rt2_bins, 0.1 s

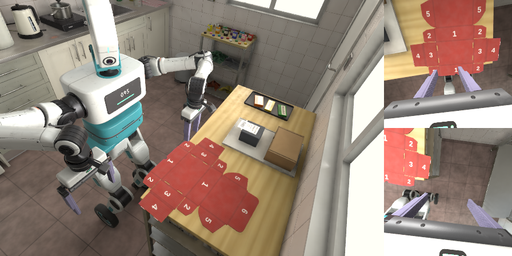R 359 -360 256, 0 0 -100, 0 -100 0, 128. L 443 97 225, -1 -1 -100, 1 -100 1, 65. Base. Camera 782 -527 932, -35 64 -69, 84 54 8

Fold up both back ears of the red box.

0 128 128 128 128 128 128 0 143 144 119 128 128 129 184 128 128 128
